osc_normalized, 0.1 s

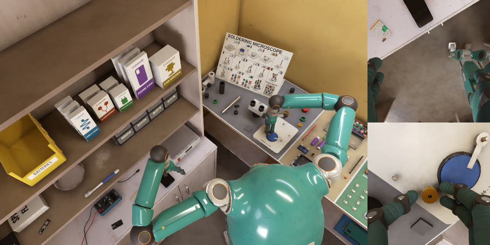R 452 -174 45, -1 1 -100, -98 21 1, 31, tips 0 -24 146, 12 24 147, -12 23 147. L 223 421 205, 0 0 -100, 0 -100 0, 126, tips 0 75 145, 12 -74 147, -12 -74 147. Base. Camera -253 332 1350, 55 -3 -84, -19 -98 -9

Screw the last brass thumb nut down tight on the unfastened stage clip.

[-0.001, -0.013, 0.054, 0.000, 0.000, 0.027, 0.52, 0.000, 0.000, 0.000, 0.000, 0.000, 0.000, 0.000, 0.000, 0.000, 0.000, 0.000, 0.000, 0.000, 0.000, 0.000, -1.00, 0.000, 0.000, 0.000, 0.000, 0.000, 0.000, 0.000, 0.000, 0.000, 0.000, 0.000, 0.000]
